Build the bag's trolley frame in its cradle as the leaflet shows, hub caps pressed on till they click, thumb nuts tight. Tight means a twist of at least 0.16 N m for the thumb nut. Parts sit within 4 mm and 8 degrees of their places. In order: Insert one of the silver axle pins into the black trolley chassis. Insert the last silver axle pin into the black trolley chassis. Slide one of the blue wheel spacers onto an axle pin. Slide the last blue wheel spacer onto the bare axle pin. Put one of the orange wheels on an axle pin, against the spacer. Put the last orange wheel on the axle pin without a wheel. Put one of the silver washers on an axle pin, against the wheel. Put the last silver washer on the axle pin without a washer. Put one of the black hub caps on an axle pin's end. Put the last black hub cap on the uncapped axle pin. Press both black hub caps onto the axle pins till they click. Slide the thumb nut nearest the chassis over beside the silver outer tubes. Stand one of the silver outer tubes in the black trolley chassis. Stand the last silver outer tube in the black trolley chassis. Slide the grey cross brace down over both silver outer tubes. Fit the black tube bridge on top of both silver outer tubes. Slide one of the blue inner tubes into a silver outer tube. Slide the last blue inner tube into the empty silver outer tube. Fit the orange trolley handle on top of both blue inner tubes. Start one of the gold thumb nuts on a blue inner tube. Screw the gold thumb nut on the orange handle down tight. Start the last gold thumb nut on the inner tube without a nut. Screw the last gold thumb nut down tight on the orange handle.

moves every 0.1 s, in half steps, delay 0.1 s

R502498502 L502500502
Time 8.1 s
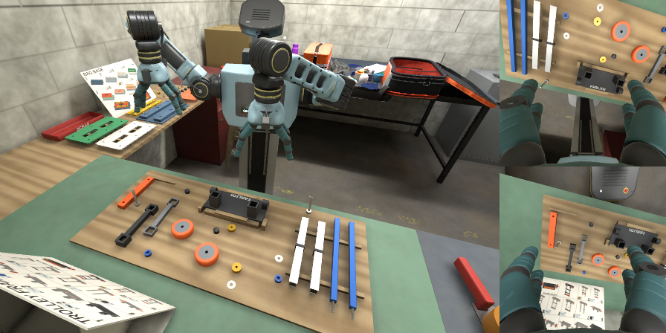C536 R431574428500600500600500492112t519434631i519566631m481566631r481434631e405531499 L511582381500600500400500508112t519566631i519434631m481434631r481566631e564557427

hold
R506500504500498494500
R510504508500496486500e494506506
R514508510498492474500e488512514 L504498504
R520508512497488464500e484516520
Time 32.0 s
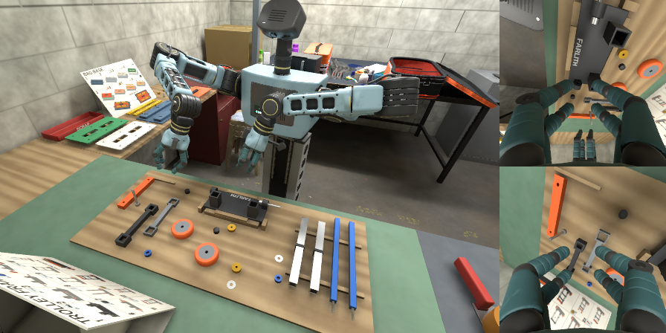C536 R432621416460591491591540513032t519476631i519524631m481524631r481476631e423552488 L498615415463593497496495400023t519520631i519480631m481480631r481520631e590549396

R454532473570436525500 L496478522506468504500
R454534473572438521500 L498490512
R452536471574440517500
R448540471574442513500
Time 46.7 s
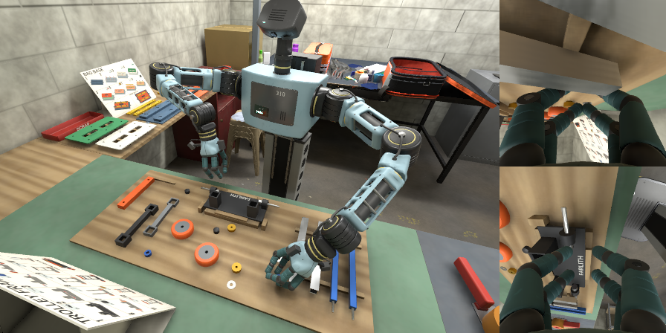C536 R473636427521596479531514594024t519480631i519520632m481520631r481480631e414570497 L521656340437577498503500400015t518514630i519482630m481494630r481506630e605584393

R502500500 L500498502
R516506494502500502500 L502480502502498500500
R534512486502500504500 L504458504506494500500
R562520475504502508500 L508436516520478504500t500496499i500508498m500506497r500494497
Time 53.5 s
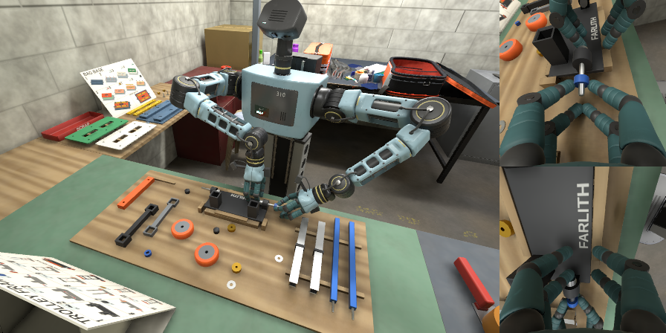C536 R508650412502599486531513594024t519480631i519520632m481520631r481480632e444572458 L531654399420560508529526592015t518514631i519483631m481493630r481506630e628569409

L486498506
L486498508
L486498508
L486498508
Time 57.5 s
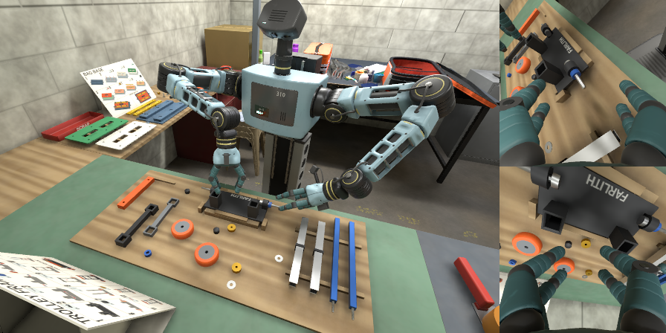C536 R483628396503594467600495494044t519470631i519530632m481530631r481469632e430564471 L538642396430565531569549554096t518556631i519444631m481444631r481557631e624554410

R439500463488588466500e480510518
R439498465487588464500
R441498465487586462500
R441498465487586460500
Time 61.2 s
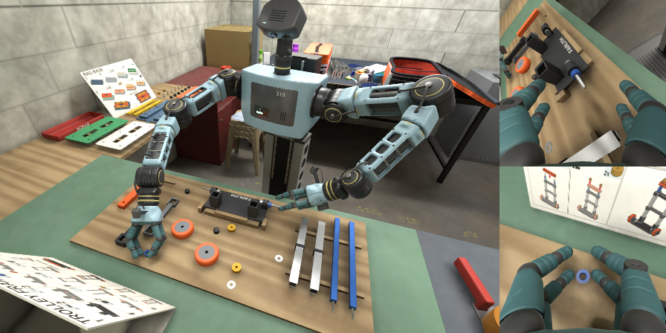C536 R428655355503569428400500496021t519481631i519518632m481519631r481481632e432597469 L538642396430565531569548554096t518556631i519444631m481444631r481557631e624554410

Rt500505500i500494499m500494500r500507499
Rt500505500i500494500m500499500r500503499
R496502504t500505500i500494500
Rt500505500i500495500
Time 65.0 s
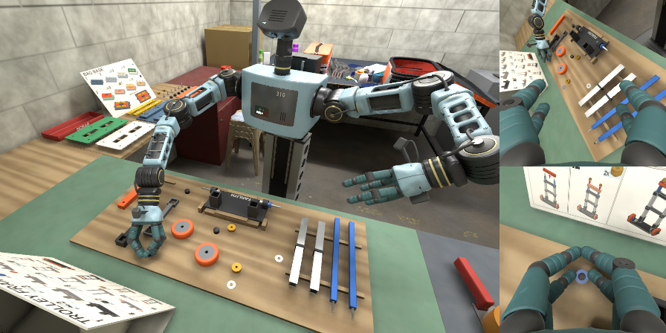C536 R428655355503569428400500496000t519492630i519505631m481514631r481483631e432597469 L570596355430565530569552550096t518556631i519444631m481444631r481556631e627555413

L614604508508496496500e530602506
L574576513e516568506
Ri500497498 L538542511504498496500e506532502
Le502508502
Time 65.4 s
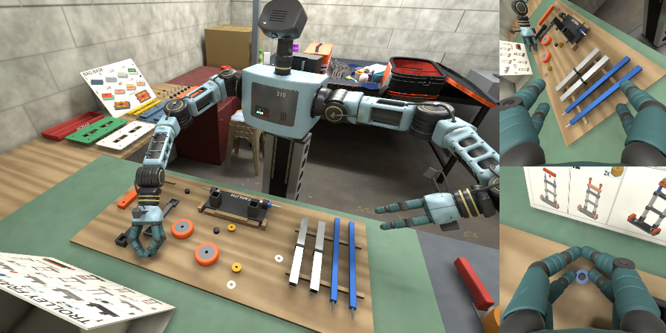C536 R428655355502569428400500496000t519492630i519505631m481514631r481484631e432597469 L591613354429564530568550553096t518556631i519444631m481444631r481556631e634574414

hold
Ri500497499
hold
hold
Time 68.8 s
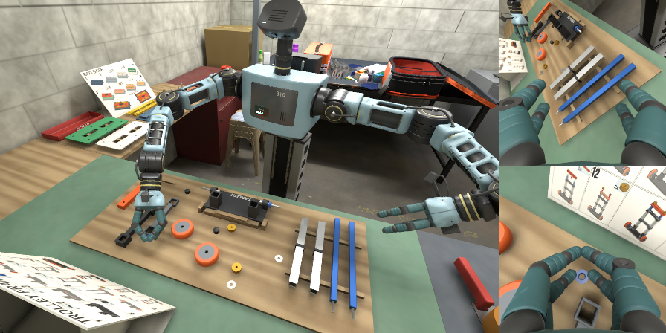C536 R429647365504571430404483477000t519492631i519505631m481514631r481483631e422591479 L593615355430565531569549554096t518556631i519444631m481444631r481556631e635576415

R515482590507422558500
R515484586507420558500
R515486582505418556500
R513488580503416556500
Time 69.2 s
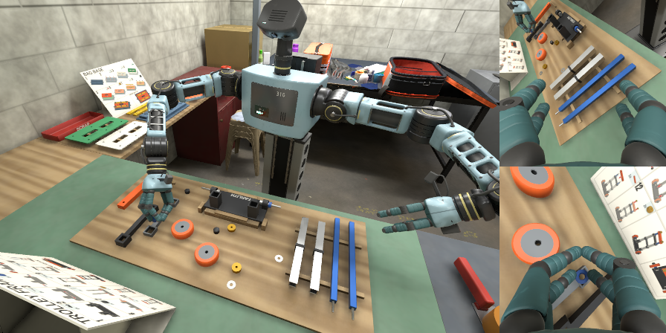C536 R432644380508576435434455439000t519492631i519505630m481514631r481483631e415585490 L593615355430565531569549554096t518556631i519444631m481444631r481556631e635576415

R513488578503414554500
R513488574501414552500e487482544
R513486572501414550500e489482542
R513488572499414550500e489482546
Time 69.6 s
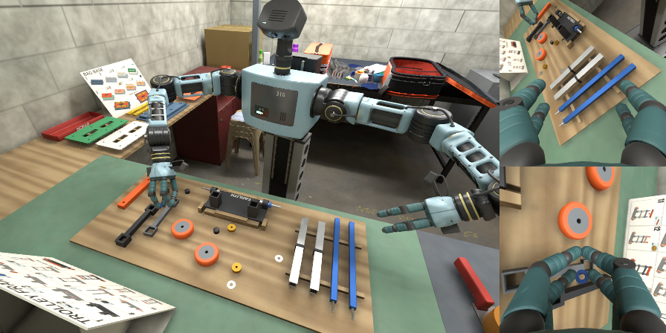C536 R434642393513580441487443419000t519492631i519505630m481514631r481483631e412582500 L593615355430565531569549554096t518556631i519444631m481444631r481556631e635576415

R511488572499412548500
R511488572497410546500
R511486572495410544500
R513486572495410544500
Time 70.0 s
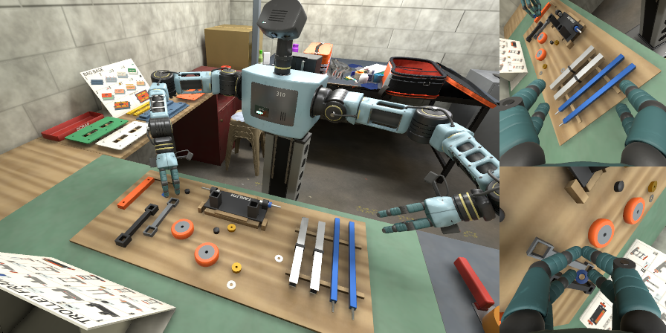C536 R436640405517584448543446428000t519492631i519505630m481514631r481483631e410580508 L593615355430565531569549554096t518556631i519444631m481444631r481556631e635576415

R513488574493410542500
R513488574493408540500
R513488576491408538500e501492548 Le500500500
R513486578491406536500
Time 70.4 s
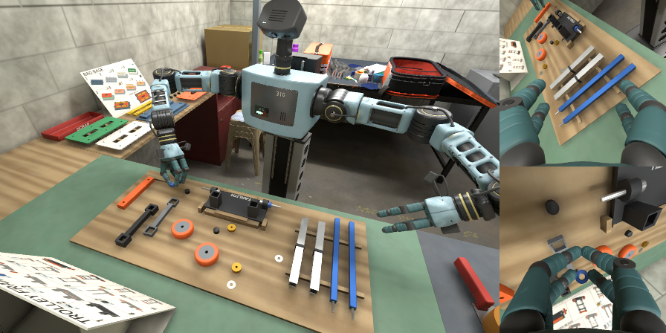C536 R439638417521586455585460464000t519492631i519505630m481514631r481483631e410580517 L593615355430565531569549554096t518556631i519444631m481444631r481556631e635576415

R513486582490406534500
R513486586488406532500
R515484590488408530500
R515484594486410528500
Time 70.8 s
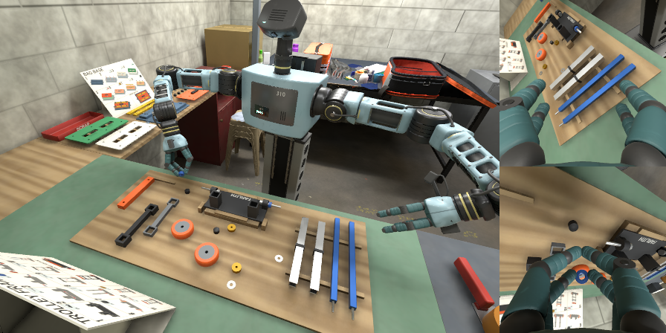C536 R441635432526589463595482524000t519492631i519505630m481514631r481483631e411579529 L593615355430565531569549554096t518556631i519444631m481444631r481556631e635577415

R517484596488416524500
R515486588488430520500
R513490574492446514500
R509492548496466508500
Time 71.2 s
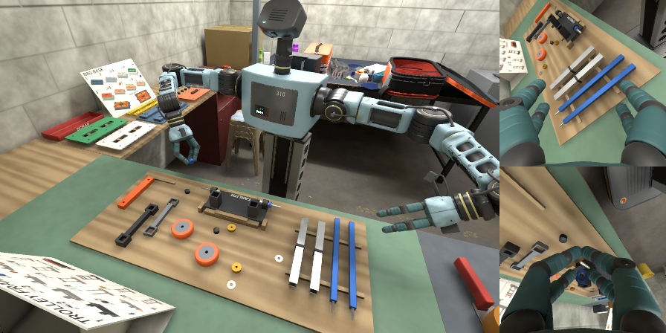C536 R444633446529590468579496561000t519492631i519505630m481514631r481483631e413579539 L593615355430565531569549554096t518556631i519444631m481444631r481556631e635577415

R504496524
hold
Ri500496498
hold
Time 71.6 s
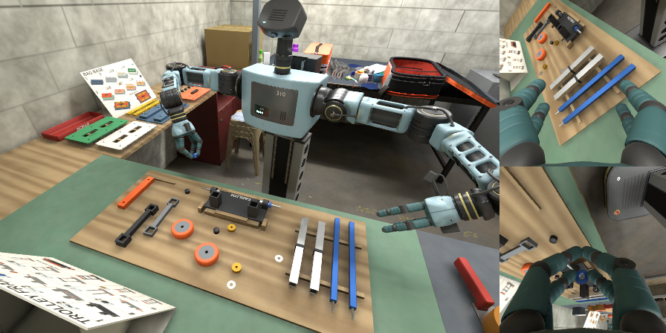C536 R445632452530591471569500572000t519492631i519505630m481514631r481483631e415580543 L593615355430565531569549554096t518556631i519444631m481444631r481556631e635576415

hold
B503500505
B511502518
B523505537
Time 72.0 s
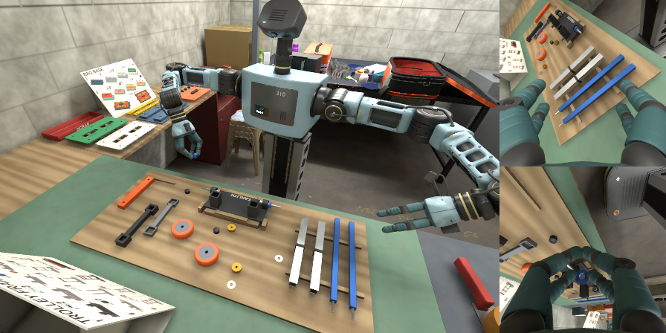C536 R445632451530591471569500573000t519492631i519505630m481514631r481483631e415580543 L594615355430565530569549554096t518556631i519444631m481444631r481556631e635576415

Ri500497499 B532507551
B535507558
B533507555
B527506544
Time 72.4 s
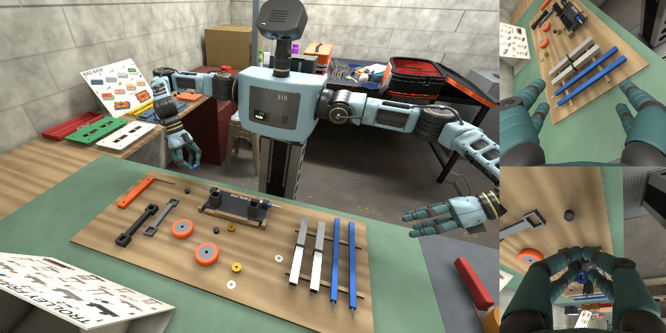C536 R449632428534591476559500581000t519492631i519505630m481514631r481483631e407580515 L608615352427565521561548563096t518556631i519444631m481444631r481556631e642576417

B516503526
hold
hold
hold
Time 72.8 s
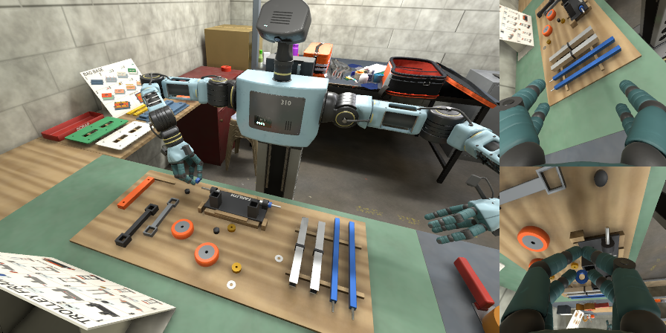C536 R453632413536591479551500586000t519492631i519505631m481514631r481483631e404580496 L619616351425565515555548568096t518556631i519444631m481444631r481556631e646577419

hold
hold
Ri500496498
hold
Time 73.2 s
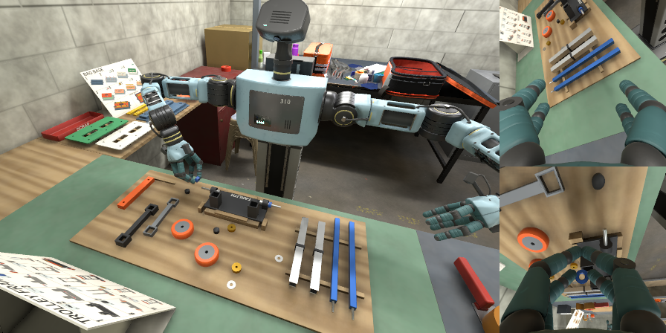C536 R453632413536591479551500586000t519492631i519505631m481514631r481483631e404580496 L619616351425565515556548568096t518556631i519444631m481444631r481556631e646576419

hold
hold
hold
hold
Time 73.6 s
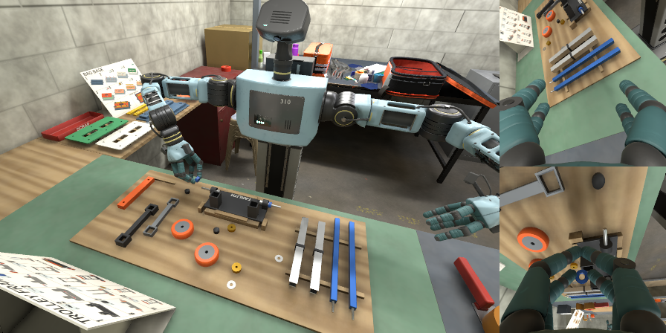C536 R453632414536591479551500586000t519492631i519505630m481514631r481483631e404580496 L619615352425565515555549568096t518556631i519444631m481444631r481556631e646577419

B500496500
B499484500
B498470501
B497462501
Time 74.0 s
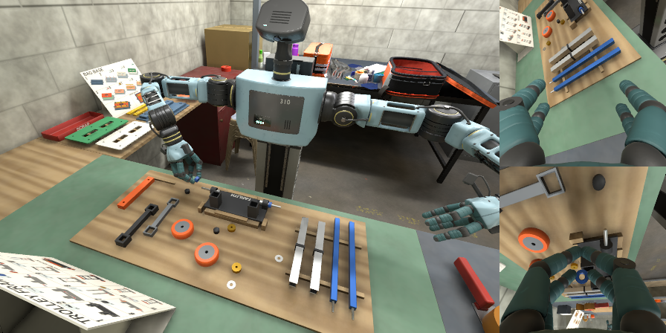C536 R452632414535591479551500586000t519492631i519505630m481514631r481483631e401580497 L618616352425565515555549568096t518556631i519444631m481444631r481556631e644576420

B497467500
B499481500
hold
hold
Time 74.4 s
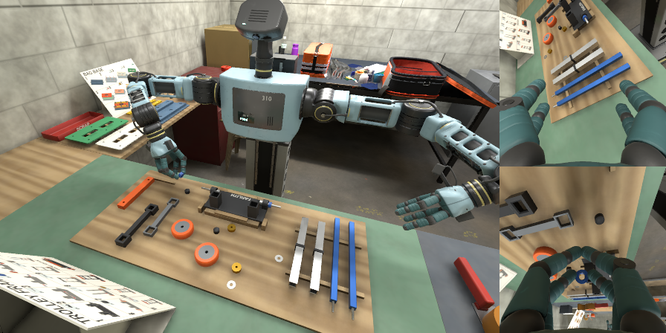C536 R437632420537590478551500586000t519492631i519505630m481514631r481483631e390580502 L602614359426566514556548567096t518556631i519444631m481444631r481556631e632577425

Ri500497499
hold
hold
hold
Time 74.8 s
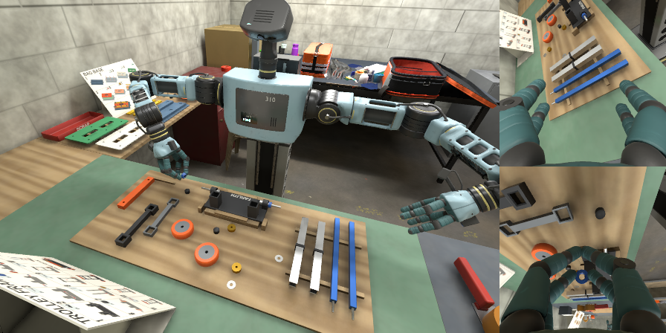C536 R440632419536591479551500586000t519492631i519505630m481514631r481483631e390580502 L606616357425565515555549568096t518556631i519444631m481444631r481556631e632577425

hold
hold
hold
hold
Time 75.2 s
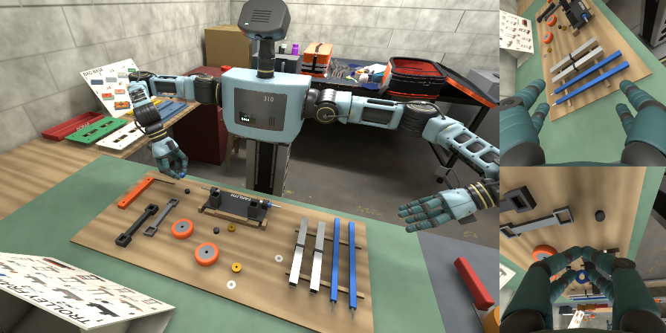C536 R439632419536591479551500586000t519492631i519505631m481514631r481483631e390580502 L605615357425565514555548568096t518556631i519444631m481444631r481556631e632576425

hold
hold
L496502506500502500500
L490508508498506502500
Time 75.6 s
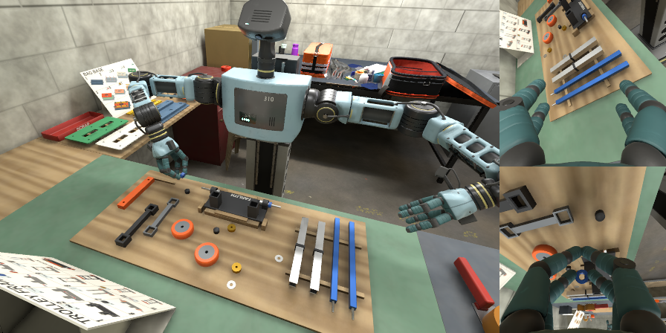C536 R439632419536591479551500586000t519492631i519505631m481514631r481483631e390580502 L605615357425565514555549568096t518556631i519444631m481444631r481556631e632576425

L478514514496510506500
L462522521494516508500
Re500498498 L444528525490524512500e502546506
Ri500496498 L424532527488532514500e496554498
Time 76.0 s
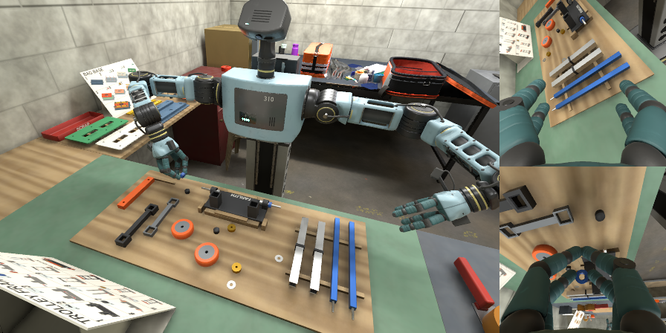C536 R439632419536591479551500586000t519492631i519505631m481514631r481483631e390580502 L602618359425563517557551564096t518556631i519444631m481444631r481556631e633579425

L398530529482540516500e492562492
L372524532478548518500e484568484
L348514534472558520500e472574468
L325500539464568523500e459568453
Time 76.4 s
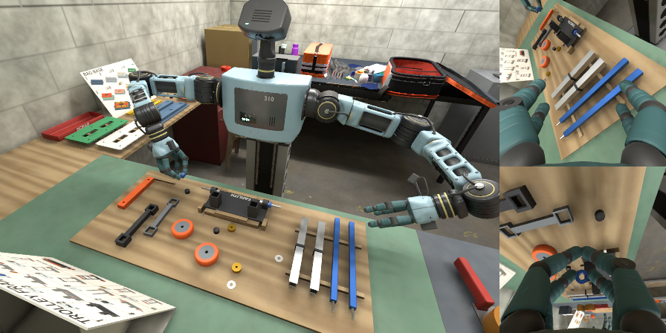C536 R439632419536591479551500586000t519492631i519505630m481514631r481483631e390579502 L587623364424559528565561546096t518556631i519444631m481444631r481556631e632589425

L307482547456576521500e445562437
L297464559448584521500e433548425
L297448573440590519500e421530413
L305436589432594515500e411506405
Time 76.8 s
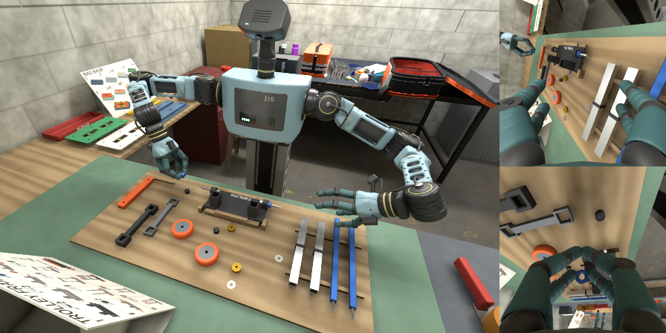C536 R439632419536591479551500586000t519492631i519505630m481514631r481483631e390579502 L556622371434559546567574501096t518556631i519444631m481444631r481556631e623600415

L321432603426596511500e403484403
L344434614422596507500e399462407
L372442620420594503500e401442417
L400454619420588501500e407426431
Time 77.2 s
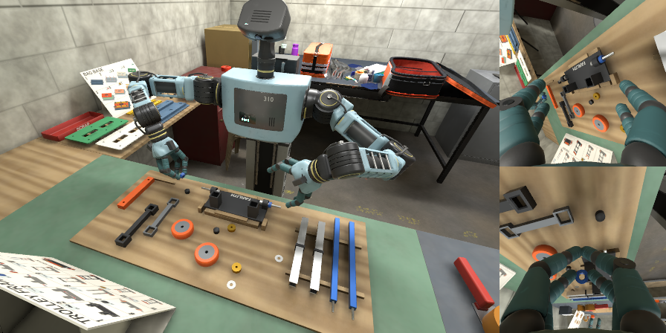C536 R439632419536591479551500586000t519492631i519505630m481514631r481483631e390580502 L525612387458576549544565438096t518556631i519444631m481444631r481556631e607599399

L428468611424582497500e413414445
Ri500497499 L451482597430576493500e419414457
L471494580436568491500e430414471
L485502564444558489500e438420483
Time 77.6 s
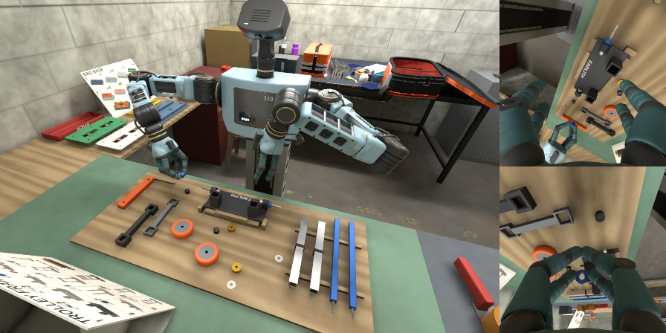C536 R439632419536591479551500586000t519492631i519505630m481514631r481483631e390579502 L510606406479595525504527404096t518556631i519444631m481444631r481556631e591585388

L495504548454546491500e452428493
L500506534464534493500e464448497
L502504522476524494500e476464498
L504502512486514496500
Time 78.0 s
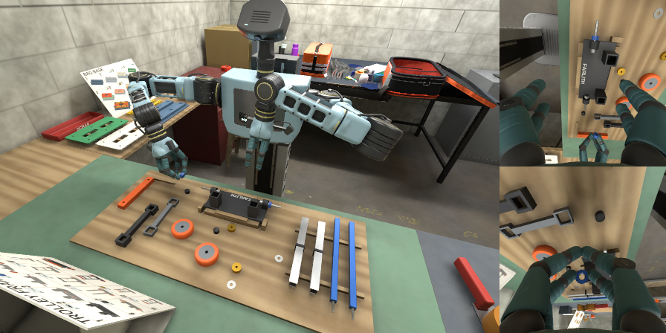C536 R439632419536591479551500586000t519492631i519505631m481514631r481483631e390580502 L508607414490599500475498403096t518556631i519444631m481444631r481556631e582573386

hold
hold
L502500502
hold
hold
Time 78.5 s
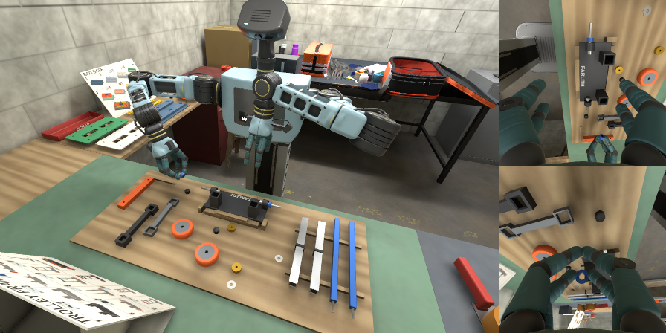C536 R439632419536591479551500586000t519492631i519505631m481514631r481483631e390579502 L509607415491599495469492405096t518556631i519444631m481444631r481556631e580570386

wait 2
L506500500
L508500498
Ri500496498
L504500500
hold
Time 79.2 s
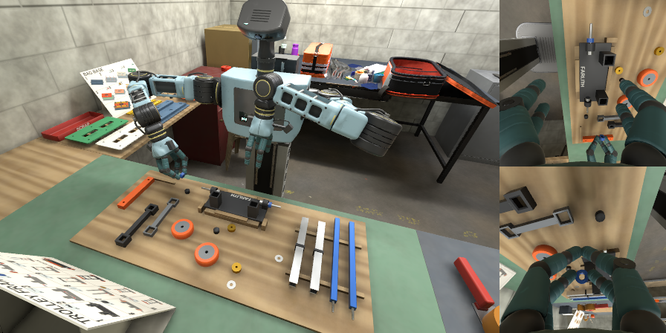C536 R439632419536591479551500586000t519492631i519505631m481514631r481483631e390579502 L509607415491599495469492405096t518556631i519444631m481444631r481556631e581570386

hold
R508512510498494494500 L492520508
R516526520494488484500 L480544516
R524546532488478470500 L462578529502500500500
R529562540483472458500 L447602537
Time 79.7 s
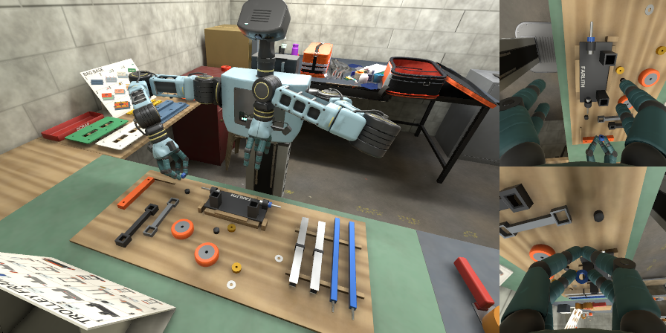C536 R440634420540589479549499587000t519492631i519505630m481514631r481483631e390580503 L508610416492600495469493405096t518556631i519444631m481444631r481556631e579572386

R531576536479472458500 L437624543504500500500
R532584528481478464500 L433634545
R530578516488486476500 L433634545
R526562508 L435624543502500502500
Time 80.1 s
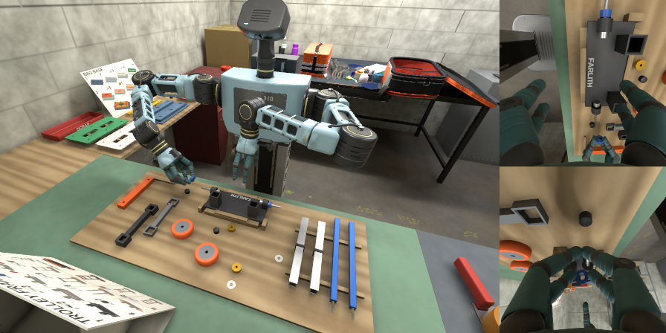C536 R445645426562575478534499594000t519492631i519505630m481514631r481483631e391582508 L497630422493600497469495405096t518556631i519444631m481444631r481556631e567580385

R518538502 L440596535
Ri500497499 L452568527
L470536516
L486516508
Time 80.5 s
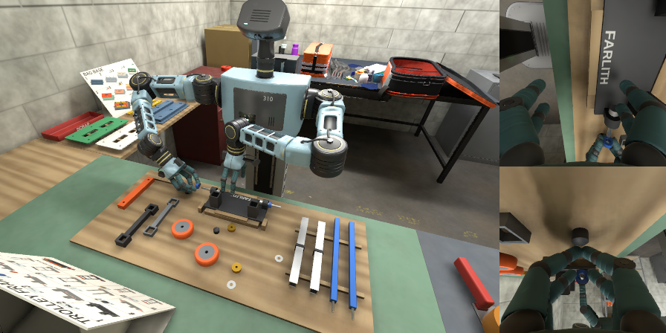C536 R449654426567571479531499595000t519492631i519505630m481514631r481483631e391583505 L487648428493600498469496405096t518556631i519444631m481444631r481556631e554589387

hold
hold
hold
hold
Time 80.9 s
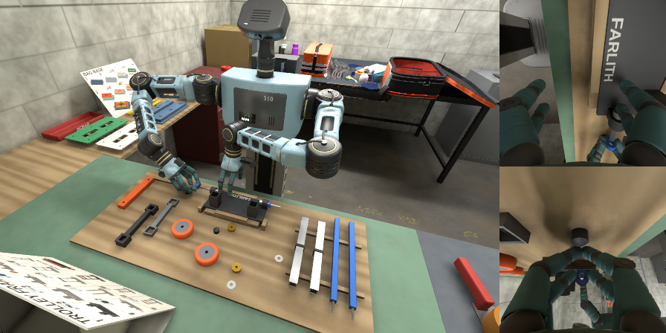C536 R449654426567571478531500595000t519492631i519505631m481514631r481483631e391583505 L485650429492600498469495405096t518556631i519444631m481444631r481556631e552590388

hold
Lr500499500
R504498500
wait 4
R504502500
R506504500498498498500
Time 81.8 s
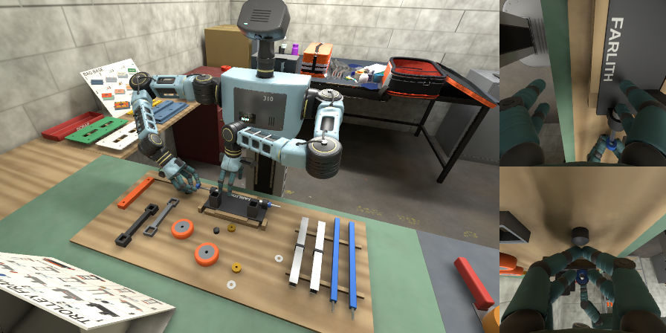C536 R449654426567571478531500595000t519492631i519505631m481514631r481483631e390583505 L485650429492600498469495405096t518556631i519444631m481444631r481556631e553590388

R510504498i500496498
R514500498
R516498498 Lr500500501
R516498498
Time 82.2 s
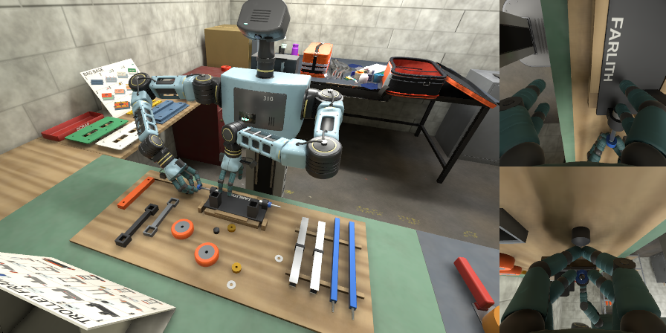C536 R450654426567571478530500595000t519492631i519505630m481514631r481483631e390583503 L485650429492600498469495405096t518556631i519444631m481444631r481556631e553590388

R516498498
R516500498
R516500498 L502500502
R516498496
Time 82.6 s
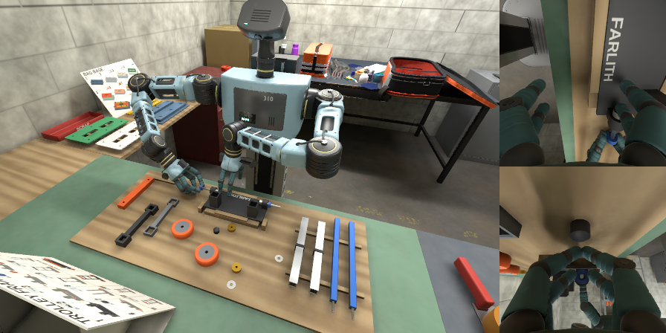C536 R453654425567571478530500595000t519492631i519505630m481514631r481483631e390583502 L485650429492600498469495405096t518556631i519444631m481444631r481556632e553590388

R516498496
R516498496 Lr500500499
R516500498
R516498498
